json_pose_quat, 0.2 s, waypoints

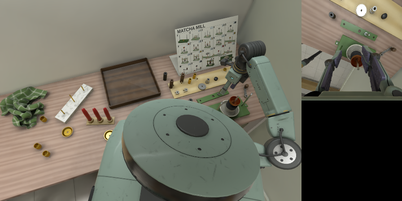R 566 -231 188, 1 2 -100, 78 -63 0, 51. Base. Camera 10 53 941, 50 8 -86, 14 -99 -1
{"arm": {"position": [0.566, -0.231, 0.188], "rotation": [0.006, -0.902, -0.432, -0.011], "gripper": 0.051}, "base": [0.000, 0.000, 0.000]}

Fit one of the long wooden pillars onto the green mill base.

{"arm": {"position": [0.579, -0.179, 0.168], "rotation": [-0.002, -0.901, -0.435, 0.006], "gripper": 0.041}}
